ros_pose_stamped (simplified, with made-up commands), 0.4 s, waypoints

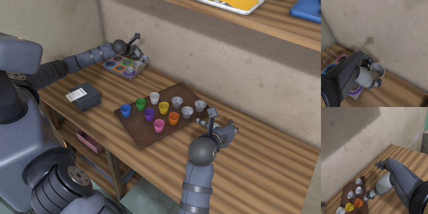R 576 -254 267, 45 76 -47, 81 -57 -14, 96, tips 15 -12 123, 21 106 124, 4 106 125, -13 107 122, -28 104 102. L 731 397 113, 55 -29 -78, -45 -89 2, 34, tips 15 -13 125, 15 -80 126, 6 -44 72, -10 -40 63, -21 -40 57. Base. Camera 92 -531 863, 45 53 -71, 78 -62 3
right_pose: {position: {x: 0.5755, y: -0.2536, z: 0.2671}, orientation: {x: -0.776, y: -0.364, z: -0.427, w: 0.289}}
right_gripper: {position: 0.0960}
right_thumb: {thumb_x: 0.0149, thumb_y: -0.0120, thumb_z: 0.1231}
right_index: {index_x: 0.0211, index_y: 0.1056, index_z: 0.1242}
right_middle: {middle_x: 0.0039, middle_y: 0.1063, middle_z: 0.1253}
right_ring: {ring_x: -0.0126, ring_y: 0.1067, ring_z: 0.1216}
right_little: {little_x: -0.0282, little_y: 0.1044, little_z: 0.1022}
left_pose: {position: {x: 0.7306, y: 0.3972, z: 0.1135}, orientation: {x: 0.920, y: -0.213, z: 0.318, w: 0.085}}
left_gripper: {position: 0.0341}
left_thumb: {thumb_x: 0.0150, thumb_y: -0.0127, thumb_z: 0.1245}
left_index: {index_x: 0.0150, index_y: -0.0799, index_z: 0.1258}
left_middle: {middle_x: 0.0062, middle_y: -0.0435, middle_z: 0.0717}
left_ring: {ring_x: -0.0096, ring_y: -0.0402, ring_z: 0.0634}
left_little: {little_x: -0.0211, little_y: -0.0399, little_z: 0.0570}
base: {forward: 0.0000, left: 0.0000, turn_left: 0.000}

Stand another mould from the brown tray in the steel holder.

right_pose: {position: {x: 0.5754, y: -0.2536, z: 0.2670}, orientation: {x: -0.776, y: -0.363, z: -0.427, w: 0.289}}
left_pose: {position: {x: 0.6942, y: 0.5351, z: 0.0980}, orientation: {x: 0.925, y: -0.190, z: 0.320, w: 0.078}}
left_gripper: {position: 0.0305}
left_thumb: {thumb_x: 0.0150, thumb_y: -0.0152, thumb_z: 0.1244}
left_index: {index_x: 0.0152, index_y: -0.0786, index_z: 0.1258}
left_middle: {middle_x: 0.0062, middle_y: -0.0435, middle_z: 0.0716}
left_ring: {ring_x: -0.0097, ring_y: -0.0402, ring_z: 0.0640}
left_little: {little_x: -0.0209, little_y: -0.0399, little_z: 0.0570}
